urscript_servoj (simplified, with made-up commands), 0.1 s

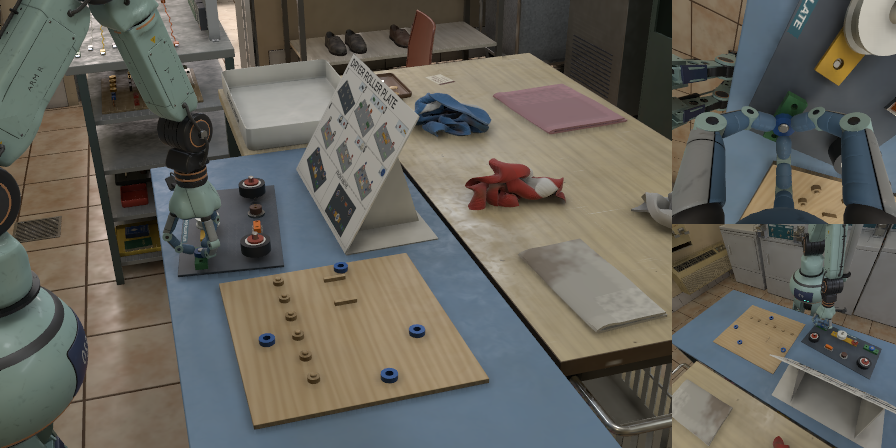R joints -34 33 124 -6 20 47, 329 227 886, 0 0 -100, 99 -13 0, 20, tips 0 -19 132, 15 9 132, -16 9 133. Torso joints 321. Base. Camera 260 -1212 1685, 20 86 -47, 97 -25 -4
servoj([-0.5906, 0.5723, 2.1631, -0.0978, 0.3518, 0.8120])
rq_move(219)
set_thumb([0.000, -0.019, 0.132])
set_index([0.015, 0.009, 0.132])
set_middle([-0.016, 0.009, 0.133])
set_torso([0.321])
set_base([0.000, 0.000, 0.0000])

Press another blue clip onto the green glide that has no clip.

servoj([-0.5911, 0.5726, 2.1646, -0.0988, 0.3487, 0.8138])
rq_move(246)
set_thumb([0.000, -0.018, 0.132])
set_index([0.014, 0.008, 0.131])
set_middle([-0.015, 0.008, 0.132])
set_base([0.000, 0.000, 0.0002])
